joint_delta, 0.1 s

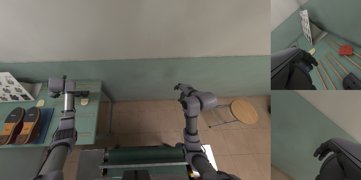R joints 1 16 134 13 -97 11, 430 -310 1057, 0 0 -100, 100 0 0, 71, tips 15 4 125, 24 89 125, 5 89 125, -11 40 66, -27 38 59. L joints 22 25 76 -13 -92 76, 501 566 973, -1 0 -100, -6 -100 0, 77, tips 15 -1 124, 25 -93 125, 5 -93 126, -11 -40 66, -27 -38 59. Torso joints 563. Base. Camera 218 -2 1652, 39 -2 -92, -4 -100 0

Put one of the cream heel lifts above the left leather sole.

R499502501501500501500t500500500i500500500m500500500r500500500l500500500 L492491501493505506495t500496500i500504500m500504500r500500500l500500500 B500500500
